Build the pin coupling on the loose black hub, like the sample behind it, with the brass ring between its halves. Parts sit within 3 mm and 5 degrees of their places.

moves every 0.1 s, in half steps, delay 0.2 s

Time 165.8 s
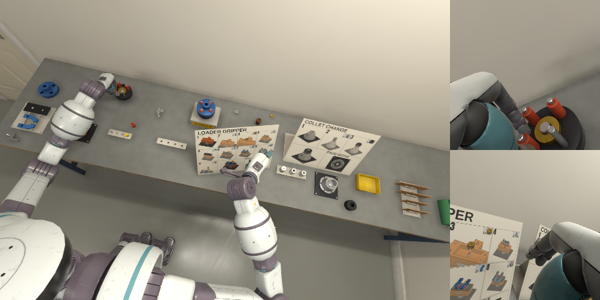C568 R562736325523594526563466570119t521486652i530630654m506630655e567729187 L367776442495599515509516402005t522460653i524425655m509444579e316760312

hold
Lt502493498i501507498
Lt500498500i500502500
Lt500501500i500499500
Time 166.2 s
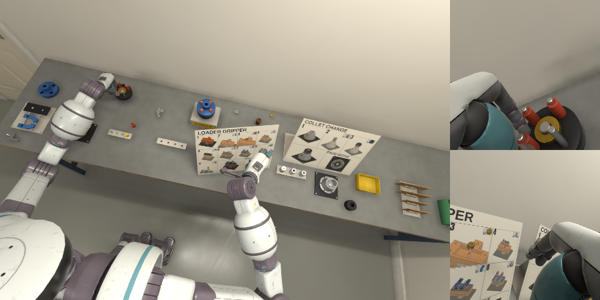C568 R562736325523594526563466570119t521486652i530630654m506630655e567729187 L367776442495599515509516402005t522460653i524425655m509444579e316760312

hold
Lt500501500
Lt500501500i500499500
Lt500503500i499497500
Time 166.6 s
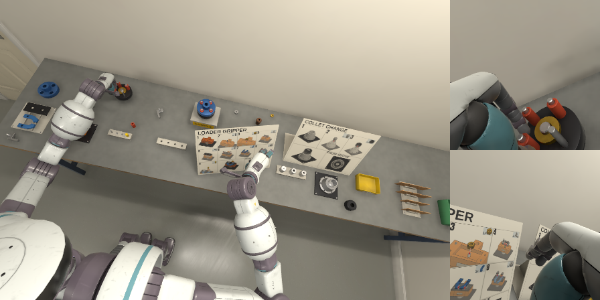C568 R562736325523594526563466570119t521486652i530630654m506630655e567729187 L367776442495599515509516402008t521462653i524423655m509444579e316760312

Lt500505500i499495500
Lt500503500m500501502
Lm500499505
Lm500500507
Lt500501500m500503507
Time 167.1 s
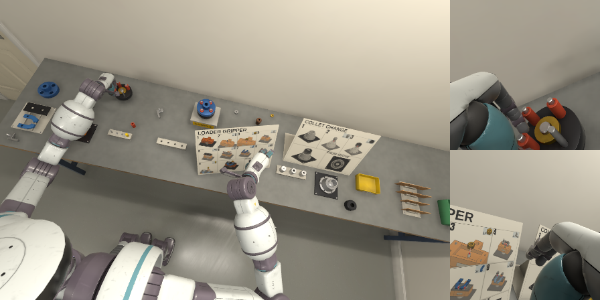C568 R562736325523594526563466570119t521486652i530630654m506630655e567729187 L367776442495599515509516402014t521466653i523419655m509445579e316760312

Lm500502506
Lm499500506
L500498500
L500494500
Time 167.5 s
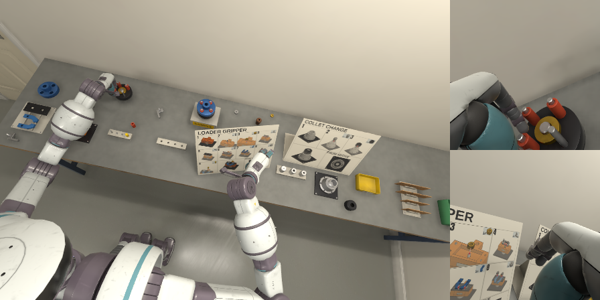C568 R562736325523594526563466570119t521486652i530630654m506630655e567728187 L367776442495599515509516402013t521466653i523418655m509447587e316760312

L500488500m500500502
L500478500m500500501
L500466500
L500452502
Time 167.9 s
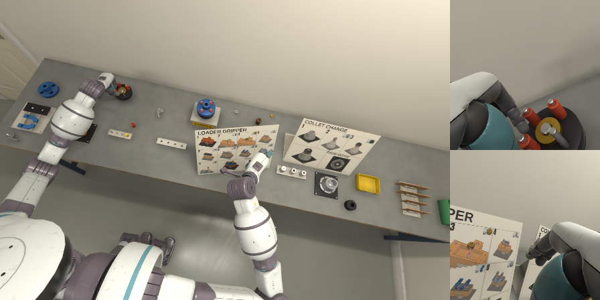C568 R562736325523594526563466570119t521486652i530630654m506630655e567729187 L367776442495599515509516402014t521466653i523418655m508446592e316759313

L500446500
L500450500
L500462500
L500480500
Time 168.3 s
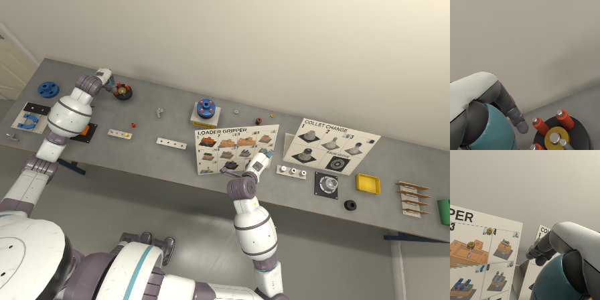C568 R562736325523594526563466570119t521486652i530630654m506630655e567728187 L367766442495599515509516402014t521466653i523418655m508446593e316757315

hold
hold
hold
L504502491500502500500t500502500i500498500
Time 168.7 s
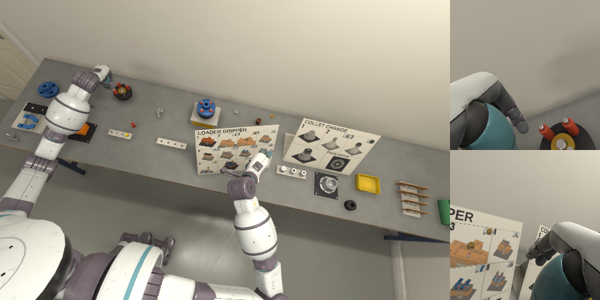C568 R562736325523594526563466570119t521486652i530630654m506630655e567729187 L367761442495599515509516402014t521466653i523418655m508446593e316755317

L512506478502504500500t500504500i499495500
L518512461504508499500t500504500
L523516448504510499500
L528518437504514499500i500499500
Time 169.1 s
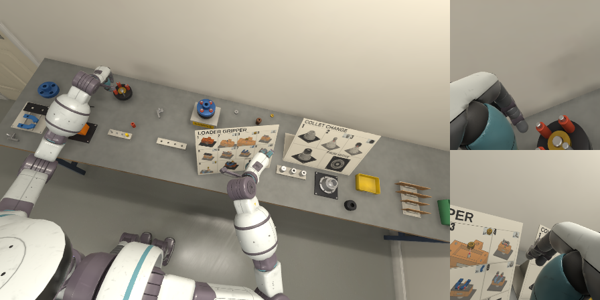C568 R562736325523594526563466570119t521486652i530630654m506630655e567729187 L369762439495599516507517402018t521469653i523415655m508446593e315756316

L534520428505516497500e468526453
L538524421505516497500
L540524415505516497500
L542526412505518497500
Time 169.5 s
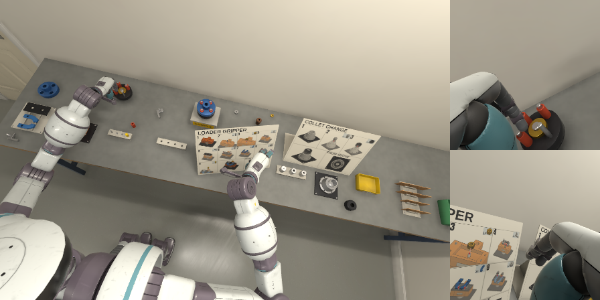C568 R562736325523594526563466570119t521486652i530630654m506630655e567729187 L375766426498598521497521402021t521470653i523413655m508446593e310762307

L542526414505518497500
L538524421503518497500
L532520430503516497500
L526518443502512499500
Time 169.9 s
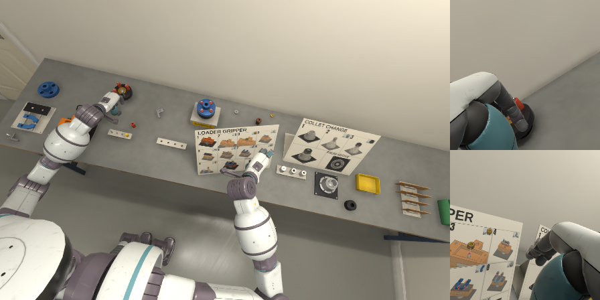C568 R562736325523594526563466570119t521486652i530630654m506630655e567729187 L384771408502597525486525404021t521470653i523413655m508446593e304768294

L522516452502510499500
L516510467500508498500e486502480
L510508478e488498489
L504502491
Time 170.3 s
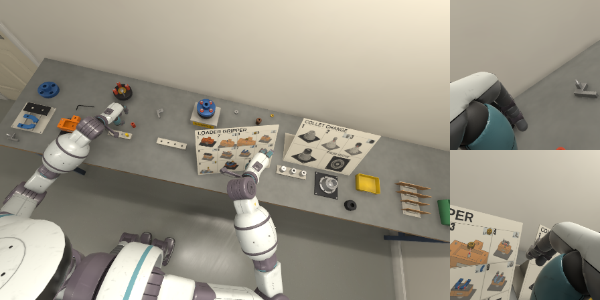C568 R562736325523594526563466570119t521486652i530630654m506630655e567729187 L389774396506596527478528406021t521470653i523413655m508446593e300771286

hold
hold
hold
L510512500
L519524498500502500500
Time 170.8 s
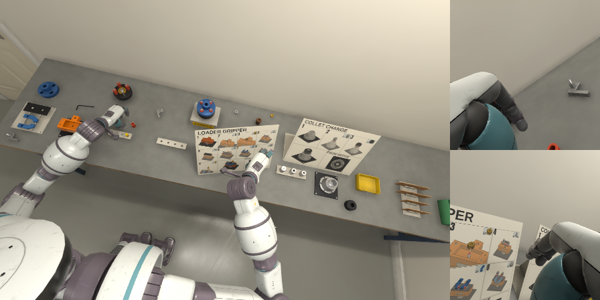C568 R562736325523594526563466570119t521486652i530630654m506630655e567728187 L390775394507596527477527407021t521470653i523413655m508446593e299771284

L525536498
L525538500
L519540498
L511536499
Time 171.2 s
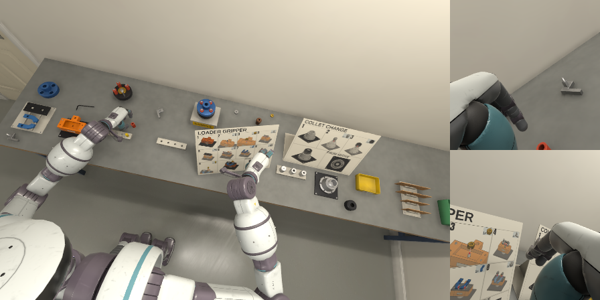C568 R562736325523594526563466570119t521486652i530630654m506630655e567728187 L394780394507596526476527407021t521470653i523413655m508446593e301773284

L502528500
L500520500
L500510500
hold
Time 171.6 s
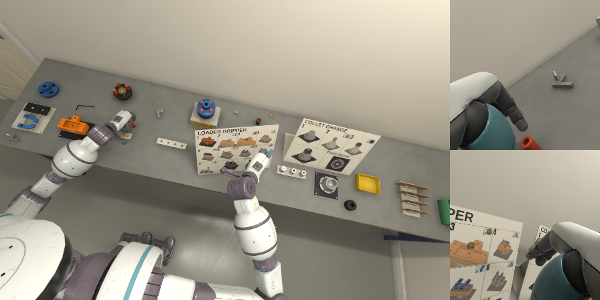C568 R562736325523594526563466570119t521486652i530630654m506630655e567728187 L396786394507596526476527407021t521470653i523413655m508446593e304776281

L500500500
hold
Lt500498500i500502500
Lt500495500i500506500
hold
Lt500496500i500506500
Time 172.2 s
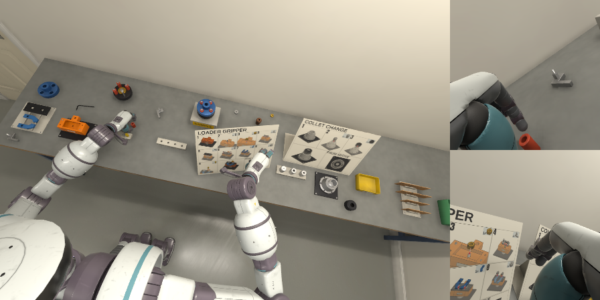C568 R562736325523594526563466570119t521486652i530630654m506630655e567728187 L396787394507596527476527407020t521470653i523414655m508446593e304776281

Lt500497500i501506500
Lt500497500i501506500
Lt500497500i501506500
Lt500496500i500506500
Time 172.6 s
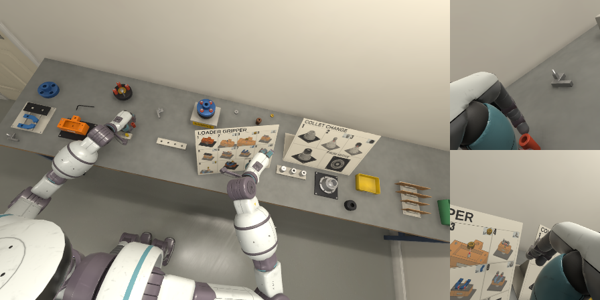C568 R562736325523594526563466570119t521486652i530630654m506630655e567728187 L396787394507596527476527407011t521465653i523421655m508446593e304776281

Lt501500500i500502500
Lt501496499i501505498m500500499
Lt501492498i502508497m500500496
Lt501489497i502510496
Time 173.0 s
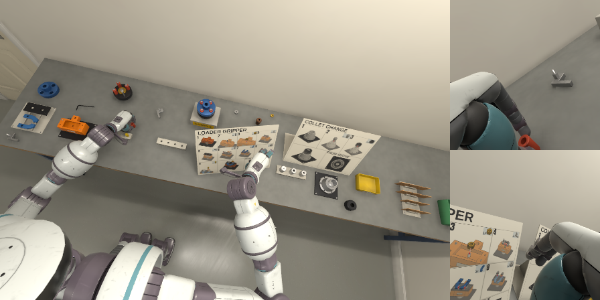C568 R562736325523594526563466570119t521486652i530630654m506630655e567728187 L396787394507596527476527407007t521463653i524426656m508446593e304776281

Li501508497m500500496
Lt501492498i501507498
Lt500498500i500502500m500500501
Lt500501500i500500501
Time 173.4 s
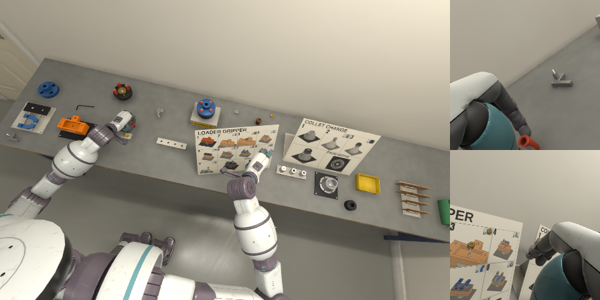C568 R562736325523594526563466570119t521486652i530630654m506630655e567728187 L396787394507596527476527407005t521462653i525428654m508446589e304776281

Lt500501500i500499500m500500502
Lt500501500
Lt500502500i500499499
Lt501504500i500497500
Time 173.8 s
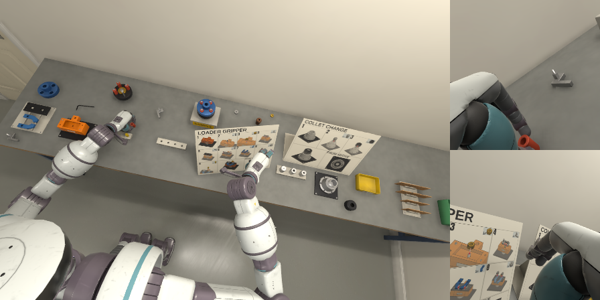C568 R562736325523594526563466570119t521486652i530630654m506630655e567728187 L396787394507596527476527407008t521464653i524426655m508446590e304776281

Lt501506500i499492500m500500501
Lt500504500m500500502
Lt500501500i499495500m500500502
Lt500498500m500500502
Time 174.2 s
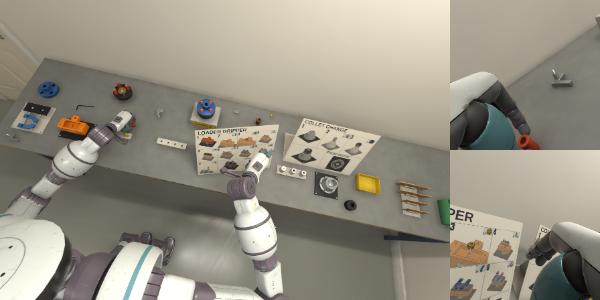C568 R562736325523594526563466570119t521486652i530630654m506630655e567728187 L396787394507596527476527407013t522468653i524422655m508446590e304776281

Li499499500
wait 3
L498500501t499498500i500501500
Lt499495500i500505500
hold
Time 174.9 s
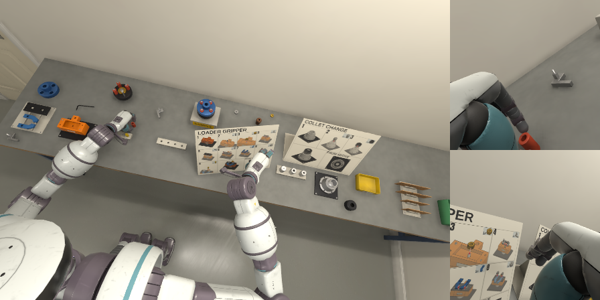C568 R562736325523594526563466570119t521486652i530630654m506630655e567728187 L396787394507596527476527407016t522467653i523417655m508446593e304776281

Lt500496500i501505500
Lt500496500i500505500
Lt500496500i500505500
Lt500499500i500501500
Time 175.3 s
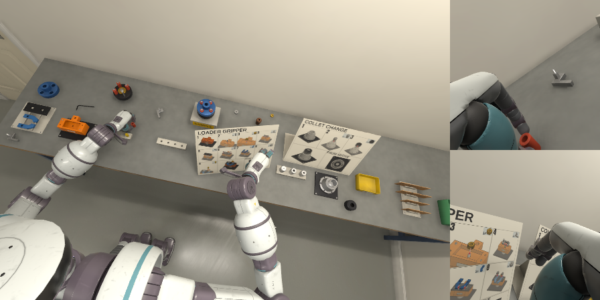C568 R562736325523594526563466570119t521486652i530630654m506630655e567728187 L396787394507596527476527407009t521463653i523422655m508446593e304776281

Lt501496498i501504498m500500499
Lt501492497i501508497m500501496
Lt501490497i501510497
Lm500500496
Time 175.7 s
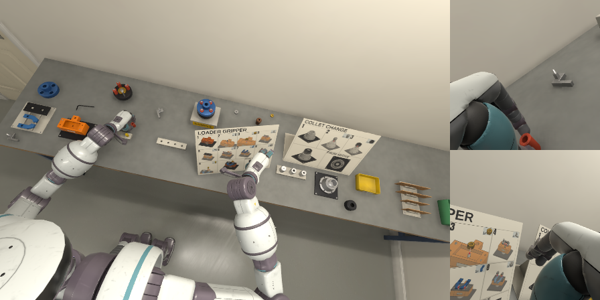C568 R562736325523594526563466570119t521486652i530630654m506630655e567728187 L396787394507596527476527407006t521461653i524424655m508446593e304776281

Li501508498m500500496
Lm500500496
L500498500m500500496
L500490500
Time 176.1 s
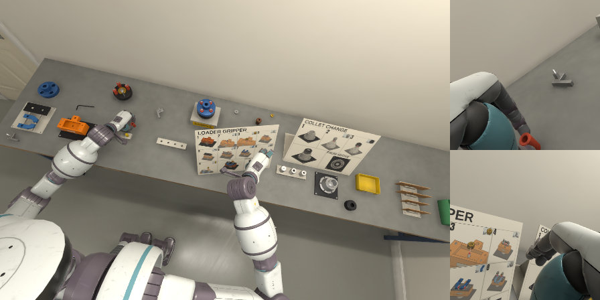C568 R562736325523594526563466570119t521486652i530630654m506630655e567728187 L396787394507596527476527407005t521460653i524425654m508446588e304776281

L500480500m500500496
L500464500
L500448500m500500497
L499430504m500499497
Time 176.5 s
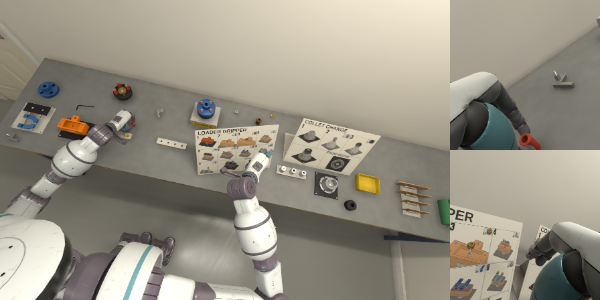C568 R562736325523594526563466570119t521486652i530630654m506630655e567728187 L396786394507596527476527407005t521461653i524425655m509446583e304775281

L496422509e501476546
L487426538496496501500e506468559
L475440568493492502500
L467456593493490502500
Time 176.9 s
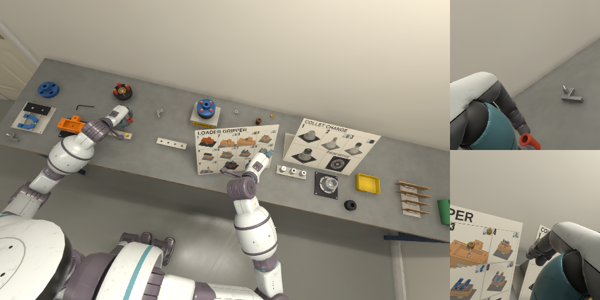C568 R562736325523594526563466570119t521486652i530630654m506630655e567729187 L396772395507596527476528407005t521461653i524425655m509445579e304772287

L462476602493492502500
L460482605495492503500
L460482603496492501500
L464484594496492501500
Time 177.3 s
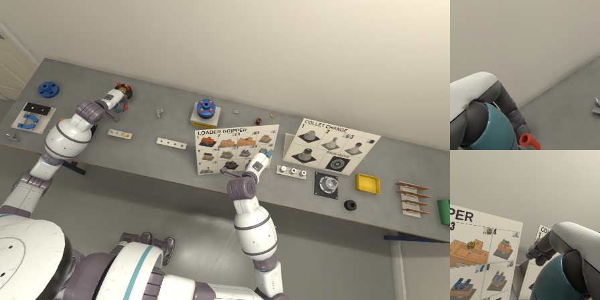C568 R562736325523594526563466570119t521486652i530630654m506630655e567728187 L390763409504597523481523405005t521461653i524425655m509445579e308765301

L469488585498492501500
L475500568500494502500
L481514551500496502500
L489522528500496502500
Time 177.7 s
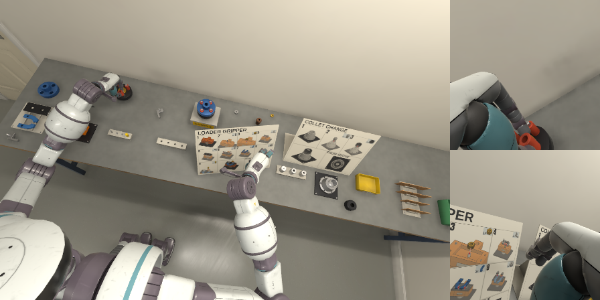C568 R562736325523594526563466570119t521486652i530630654m506630655e567728187 L382760432502598518487518403005t521460653i524425655m509445579e313758312

L495522511
L500514502
hold
hold
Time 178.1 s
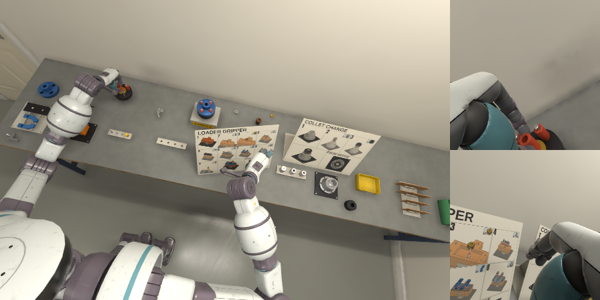C568 R562736325523594526563466570119t521486652i530630654m506630655e567728187 L379763439500599517489517402005t521460653i524425655m509445579e315756315

hold
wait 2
L500502500498500500500
L500506500497500497500
L500508500
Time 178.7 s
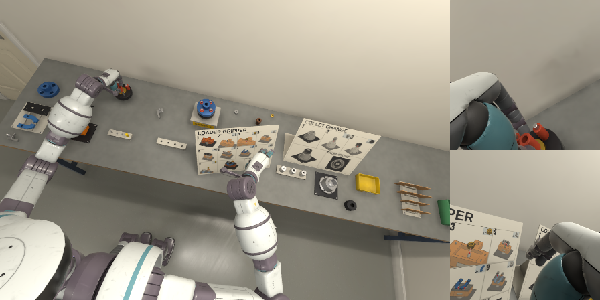C568 R562736325523594526563466570119t521486652i530630654m506630655e567728187 L379764439500598518489518402005t521460653i524425655m509445579e315757315

L500506500
L500504500
L500504500
hold
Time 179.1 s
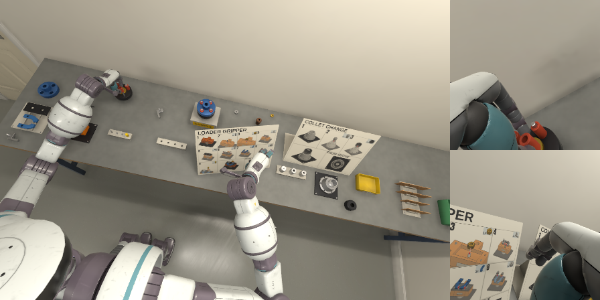C568 R562736325523594526563466570119t521486652i530630654m506630655e567728187 L379765439501599516489516402005t521460653i524425655m509445579e315757315

L500504500
L500504500
L500504500
L500504500
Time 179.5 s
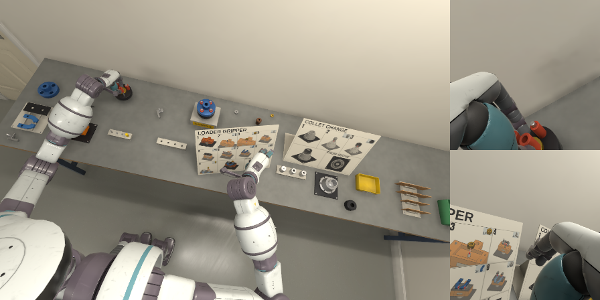C568 R562736325523594526563466570119t521486652i530630654m506630655e567728187 L379766439501599516489516402005t521460653i524425655m509445579e315757314

L500506500
L500508500
L500508500
L500508500
